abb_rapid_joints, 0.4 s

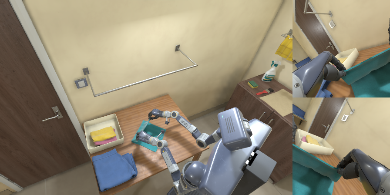R joints -5 29 5 68 47 -38 -44, 681 -72 908, 46 36 -81, 76 30 57, 0, tips 14 39 124, 21 49 125, 4 49 127, -12 47 122, -27 48 109. L joints -27 13 7 89 -51 -44 59, 608 117 909, 59 5 -81, -76 -30 -58, 0, tips 16 -37 125, 22 -49 125, 7 -51 125, -12 -47 122, -28 -49 109. Torso joints 603. Base. Camera 17 611 2159, 50 -48 -72, -69 -72 0
T_ROB_R: MoveAbsJ [-5.2,29.1,5.0,68.3,46.9,-38.0,-43.9], vmax, fine, tool0;
T_ROB_R: g_MoveTo 0.0;
T_ROB_R: Set_thumb [13.8,38.6,124.3];
T_ROB_R: Set_index [21.2,49.1,125.3];
T_ROB_R: Set_middle [4.2,49.2,126.7];
T_ROB_R: Set_ring [-12.1,46.7,122.0];
T_ROB_R: Set_little [-27.3,48.4,109.1];
T_ROB_L: MoveAbsJ [-26.8,12.9,6.5,89.4,-50.5,-44.0,59.0], vmax, fine, tool0;
T_ROB_L: g_MoveTo 0.0;
T_ROB_L: Set_thumb [15.8,-36.8,125.5];
T_ROB_L: Set_index [21.9,-49.2,125.3];
T_ROB_L: Set_middle [7.1,-51.2,124.7];
T_ROB_L: Set_ring [-12.0,-47.0,121.9];
T_ROB_L: Set_little [-28.0,-49.2,109.3];
Set_torso [603.1];
Set_base [0.0,0.0,0.0];

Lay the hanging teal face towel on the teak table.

T_ROB_R: MoveAbsJ [-3.4,19.6,5.3,76.0,51.5,-38.7,-48.5], vmax, fine, tool0;
T_ROB_R: g_MoveTo 0.4;
T_ROB_R: Set_thumb [20.8,76.8,103.7];
T_ROB_R: Set_index [18.4,28.0,114.8];
T_ROB_R: Set_middle [4.8,35.7,119.2];
T_ROB_R: Set_little [-27.1,49.2,109.1];
T_ROB_L: MoveAbsJ [-31.3,5.3,3.9,92.3,-58.3,-47.2,69.9], vmax, fine, tool0;
T_ROB_L: Set_thumb [20.4,-78.7,103.3];
T_ROB_L: Set_index [18.2,-27.7,114.4];
T_ROB_L: Set_middle [5.3,-40.4,119.3];
T_ROB_L: Set_little [-27.8,-49.9,109.3];
